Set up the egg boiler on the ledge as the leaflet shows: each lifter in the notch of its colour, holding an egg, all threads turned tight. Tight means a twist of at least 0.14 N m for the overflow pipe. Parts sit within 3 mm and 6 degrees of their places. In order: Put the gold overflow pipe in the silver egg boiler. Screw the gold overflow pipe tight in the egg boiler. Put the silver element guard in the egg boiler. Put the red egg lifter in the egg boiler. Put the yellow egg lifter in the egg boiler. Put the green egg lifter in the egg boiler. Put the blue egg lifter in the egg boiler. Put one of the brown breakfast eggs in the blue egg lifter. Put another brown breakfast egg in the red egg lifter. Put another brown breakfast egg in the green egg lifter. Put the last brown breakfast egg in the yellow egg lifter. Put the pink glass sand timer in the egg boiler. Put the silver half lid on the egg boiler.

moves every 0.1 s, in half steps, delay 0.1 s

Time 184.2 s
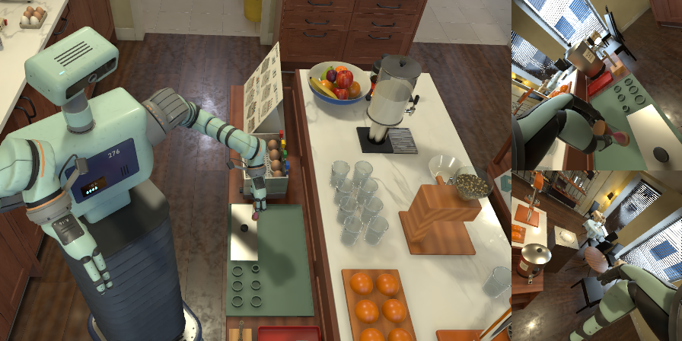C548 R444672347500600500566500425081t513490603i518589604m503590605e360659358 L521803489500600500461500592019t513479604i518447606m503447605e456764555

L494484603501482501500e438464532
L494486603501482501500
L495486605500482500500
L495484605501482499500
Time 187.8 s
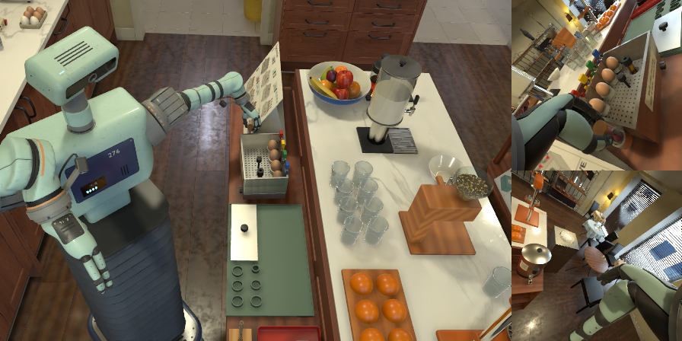C548 R443672348500600500566500425081t513490603i518589604m503590605e360659358 L516819596500600500414500550020t514479605i518447606m504447605e450760558

L499498499500500500500t500491498m500501500
hold
hold
Lt500493499i500506499
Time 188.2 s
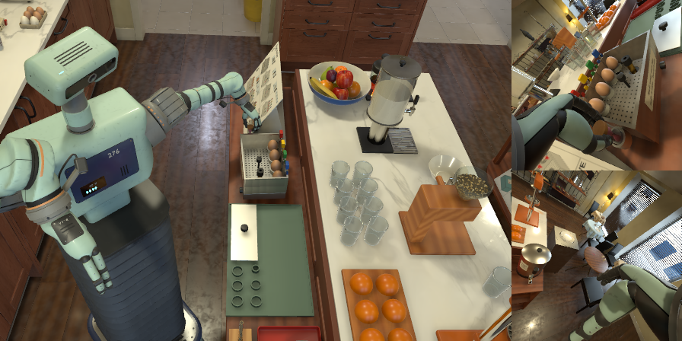C548 R443672348500600500566500425081t513490603i518589604m503590605e360659358 L516819596500600500414500550020t513479604i518447606m504447605e450760558

Lt500498500i500502500m500501500
Lt500501500i500499500m500499500
Lt500501500
Lt500502500i500498500m500498500
Lt500502500i500497500m500497500
Lt500504500i500494500m500494500
Lt500502500i500494499m500494500
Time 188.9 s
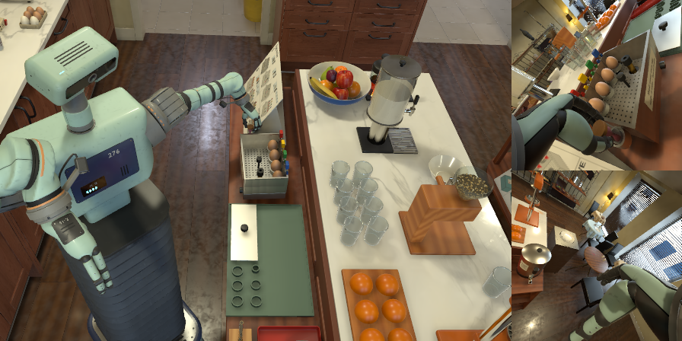C548 R443672348500600500566500425081t513490603i518589604m503590605e360659358 L516819596500600500414500550027t513483605i518442606m504443605e450760558

Lt500500499i500496499
Lt500499500
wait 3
Li500501500
L500496497
L500496494
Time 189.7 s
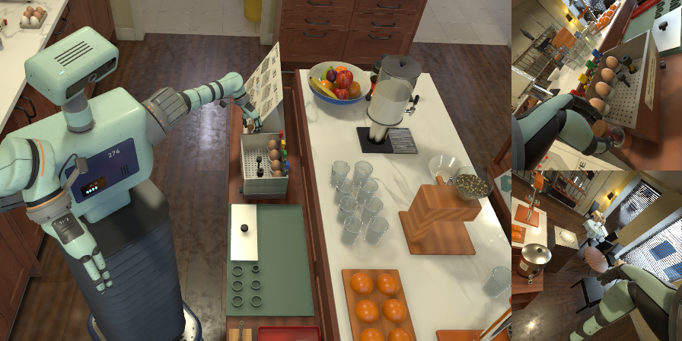C548 R443672348500600500566500425081t513490603i518589604m503590605e360659358 L516819596500600500414500550031t513483605i518439605m504439605e450760558

hold
hold
hold
L500470500
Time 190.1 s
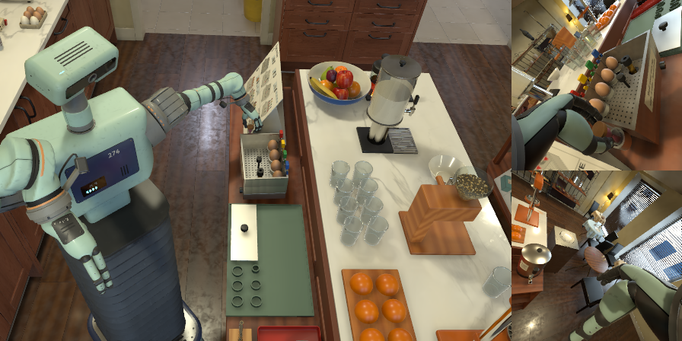C548 R443672348500600500566500425081t513490603i518589604m503590605e360659358 L516819596500600500414500550031t513483605i518439605m504439605e449760558

L500444497t500502500i500497500m500497500
L497432477500506500500t500504500i500495500m500495500
L497432455499512499500m500496500e463490503
L495458428499518499500e463506492
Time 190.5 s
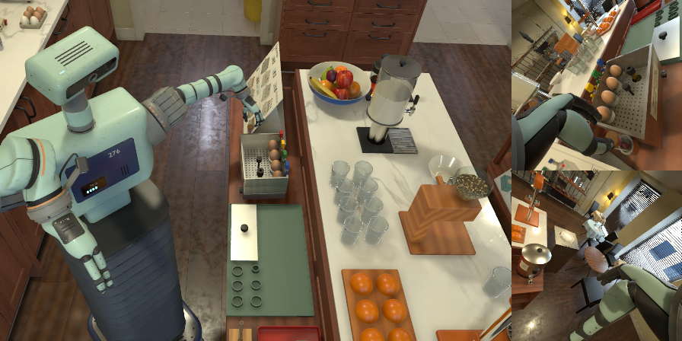C548 R444672348500600500566500425081t513490603i518589604m503590605e360659358 L516807593500600501415500553037t513485605i518436605m504436605e445757560

L495488405500524500500
L496506395499528501500
L496512393497528500500
L496514393497528500500
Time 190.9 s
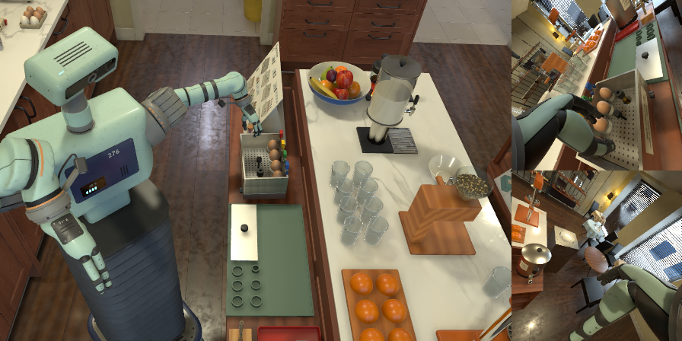C548 R443672348500600500566500425081t513490603i518589604m503590605e360659358 L515806570500600501428499569040t513487605i518434605m504434605e435761556

L496512393497528500500
L495512394497528500500e494526475
L496512395497528500500
L498512394499526501500
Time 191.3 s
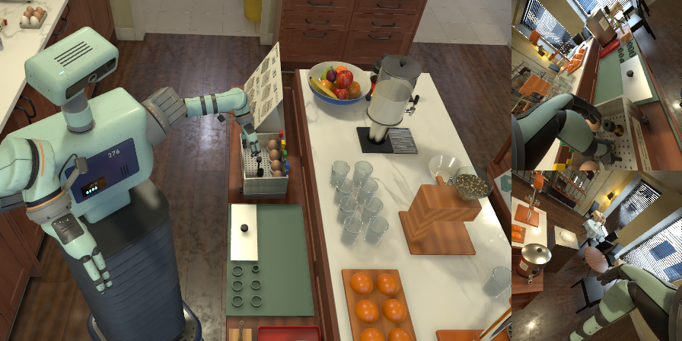C548 R443672348500600500566500425081t513490603i518589604m503590605e360659358 L514809547501600501444500583040t513487605i518434605m504434605e433766551

L496514393499526501500
L495514394497528500500e510526476
L496512395497528500500e515528473
L496512395500528500500
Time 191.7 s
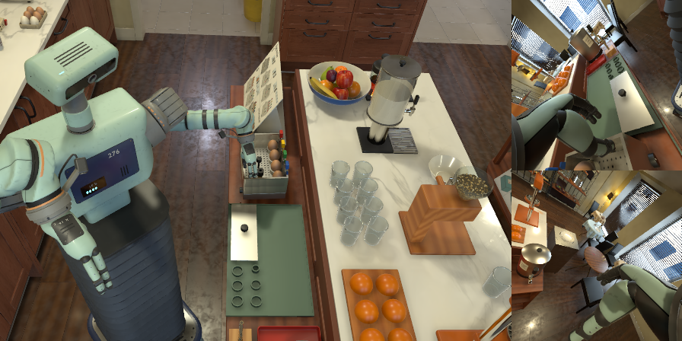C548 R443672348500600500566500425081t513490603i518589604m503590605e360659358 L513812524500600500461500592040t513487605i518434605m504434605e435771546

L496512395500526500500
L496516398499526501500
L496522404499526501500e528530466
L496536415497522500500
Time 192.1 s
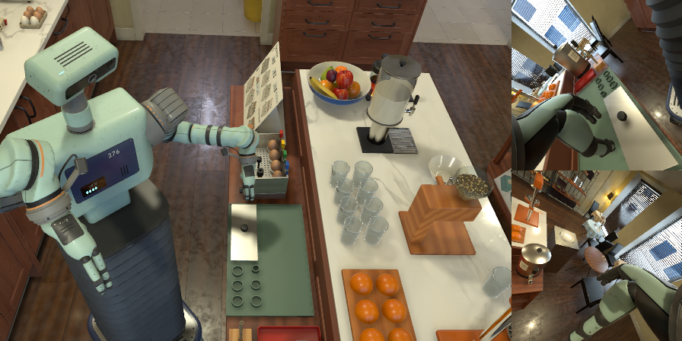C548 R443672347500600500566500425081t513490603i518589604m503590605e360659358 L513817502500600501481499598040t513487605i518434605m504434605e441777540

L498550428499518499500e520526466
L498562448500512500500e515516479
L497568469500508500500e513510487
L497558486e510502496
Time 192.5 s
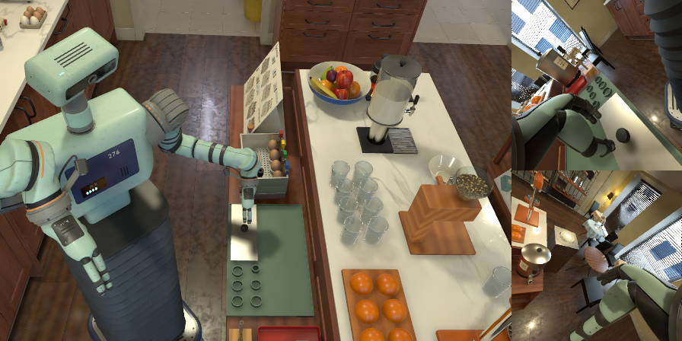C548 R444672347500600500566500425081t513490603i518589604m503590605e360659358 L512831489500600500491500600040t513487605i518434605m504434605e444781534

L499544496
L500522500
hold
hold
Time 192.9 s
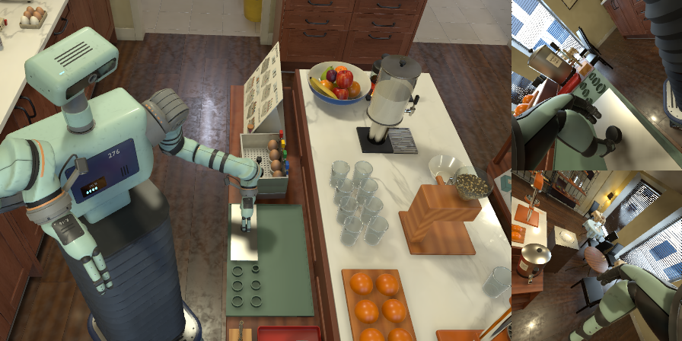C548 R443672347500600500566500425081t513490603i518589604m503590605e360659358 L512837489500600500491500600040t513487605i518434605m504434605e445781533

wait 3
L499498501
hold
L499498501
hold
hold
L499514501
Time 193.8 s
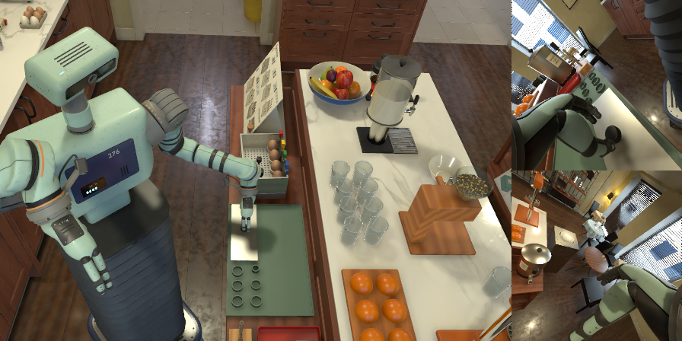C548 R443672347500600500566500425081t513490603i518589604m503590605e360659358 L512837489500600500491500600040t513487605i518434605m504434605e445781533

L500530503
L499532501e507502499
L499528501e510496510
L499516501e509496508
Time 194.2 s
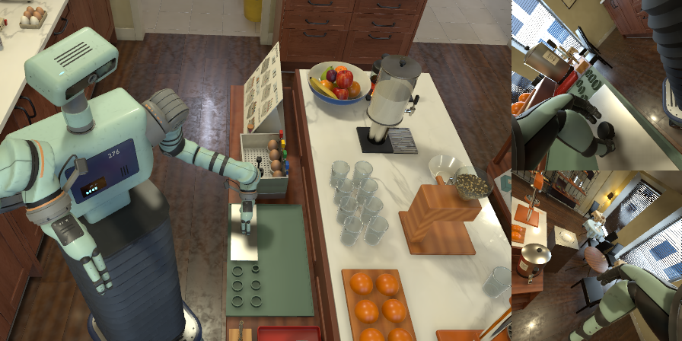C548 R443672347500600500566500425081t513490603i518589604m503590605e360659358 L512844489500600500491500600040t513487605i518434605m504434605e446782533

hold
L499498501
Lt500495500i500503500m500503500
Lt500493500i500505500m500505500
Lm500505500
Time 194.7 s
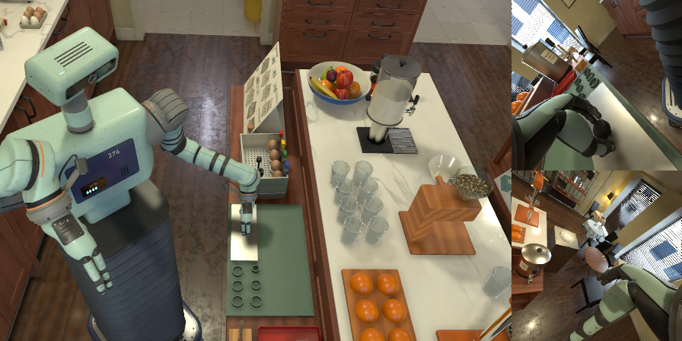C548 R443672347500600500566500425081t513490603i518589604m503590605e360659358 L512845489500600500491500600036t513485605i518436605m504436605e446781533

Lt500495500i500505500m500505500
Lt500495500i500504500m500505500
Lt500495500i500504500m500505500
Lt500500499i500504500m500505500
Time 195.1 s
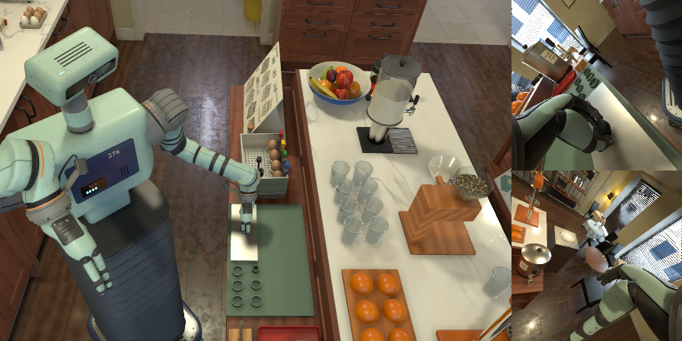C548 R443672347500600500566500425081t513490603i518589604m503590605e360659358 L512845489500600500491500600024t513479605i518441605m504442605e446781533

Li500499500m500503500
Lt500493498i500503499m500502499
Lt501485496i500506498m500502498
Lt501483496i500508498m500503498
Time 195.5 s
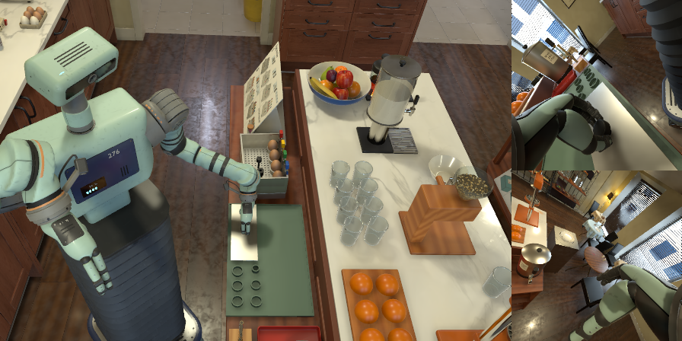C548 R443672347500600500566500425081t513490603i518589604m503590605e360659358 L512845489500600500491500600022t513478604i518443605m504444605e446781533

Lt501485496m500504498
Li499508498
Li499509498m500505499
hold
L500492500m500505498
L500474500t501485496
L500450500i500510497
